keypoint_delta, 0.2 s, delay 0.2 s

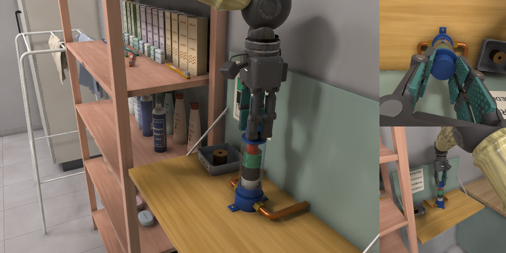R 133 287 626, 0 100 1, -20 -1 98, 32. Camera 482, 0 42 91, 100 0 0

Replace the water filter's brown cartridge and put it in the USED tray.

R501501500502499488497499512
